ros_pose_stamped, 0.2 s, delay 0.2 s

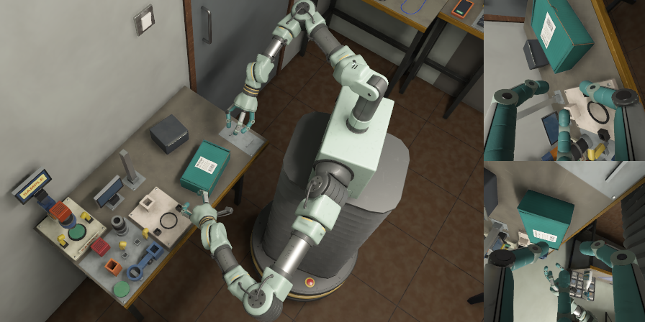R 431 -64 164, 8 65 -76, -96 26 12, 51, tips 0 -33 146, 29 17 147, -29 17 147. L 453 273 140, 54 -59 -60, -70 8 -71, 50, tips 0 33 147, 28 -17 147, -29 -17 147. Base. Camera 134 849 1647, 13 -46 -88, -93 -36 5
right_pose: {position: {x: 0.4311, y: -0.0642, z: 0.1642}, orientation: {x: -0.555, y: 0.755, z: 0.253, w: 0.240}}
right_gripper: {position: 0.0506}
right_thumb: {thumb_x: 0.0000, thumb_y: -0.0333, thumb_z: 0.1463}
right_index: {index_x: 0.0287, index_y: 0.0168, index_z: 0.1467}
right_middle: {middle_x: -0.0289, middle_y: 0.0165, middle_z: 0.1469}
left_pose: {position: {x: 0.4532, y: 0.2734, z: 0.1399}, orientation: {x: -0.514, y: 0.732, z: -0.444, w: 0.057}}
left_gripper: {position: 0.0499}
left_thumb: {thumb_x: 0.0000, thumb_y: 0.0329, thumb_z: 0.1470}
left_index: {index_x: 0.0282, index_y: -0.0167, index_z: 0.1466}
left_middle: {middle_x: -0.0288, middle_y: -0.0165, middle_z: 0.1469}
base: {forward: 0.0000, left: 0.0000, turn_left: 0.000}

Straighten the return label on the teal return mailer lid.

finished: true
